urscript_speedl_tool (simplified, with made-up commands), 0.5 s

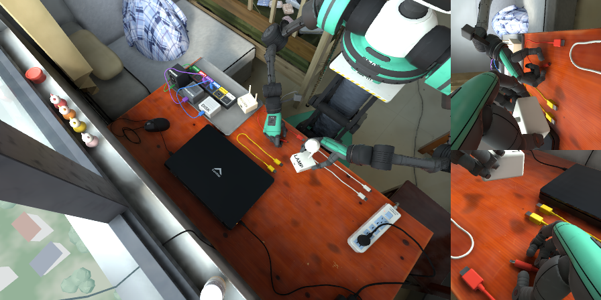R 220 874 431, 47 86 -20, -40 0 -91, 13, tips 17 27 106, 17 67 108, 6 43 74, -10 40 66, -22 39 59. L 281 765 304, -64 74 -22, 31 -1 -95, 55, tips 16 -13 124, 22 -83 125, 4 -84 125, -13 -79 122, -27 -78 109. Base. Camera 878, -3 91 41, 100 3 0

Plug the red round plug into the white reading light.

right: speedl(in_tool([-0.009, 0.000, 0.017, 0.00, 0.00, 0.00]), a=5)
right: rq_move(222)
right: set_thumb([0.000, 0.000, 0.000])
right: set_index([0.000, 0.000, 0.000])
right: set_middle([0.000, 0.000, 0.000])
right: set_ring([0.000, 0.000, 0.000])
right: set_little([0.000, 0.000, 0.000])
left: speedl(in_tool([0.000, 0.000, 0.000, 0.00, 0.00, 0.00]), a=5)
left: rq_move(147)
left: set_thumb([0.000, 0.000, 0.000])
left: set_index([0.000, 0.000, 0.000])
left: set_middle([0.000, 0.000, 0.000])
left: set_ring([0.000, 0.000, 0.000])
left: set_little([0.000, 0.000, 0.000])
set_base([0.000, 0.000, 0.000])
